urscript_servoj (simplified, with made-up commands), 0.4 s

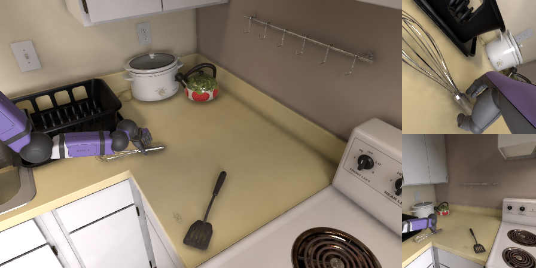R joints 11 11 75 -57 -48 -33, 485 83 26, 29 -10 -95, 31 95 -1, 46, tips 15 17 122, 21 78 123, 4 78 123, -12 79 120, -27 79 107. Torso joints 598. Base. Camera 187 -880 850, 42 67 -61, 84 -54 -1
servoj([0.1857, 0.1992, 1.3051, -0.9884, -0.8362, -0.5762])
rq_move(129)
set_thumb([0.015, 0.017, 0.122])
set_index([0.021, 0.078, 0.123])
set_middle([0.004, 0.078, 0.123])
set_ring([-0.012, 0.079, 0.120])
set_little([-0.027, 0.079, 0.107])
set_torso([0.598])
set_base([0.000, 0.000, 0.0000])

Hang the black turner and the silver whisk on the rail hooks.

servoj([0.1828, 0.1965, 1.2925, -0.9717, -0.8278, -0.5948])
rq_move(128)
set_middle([0.004, 0.078, 0.122])
set_little([-0.028, 0.079, 0.107])
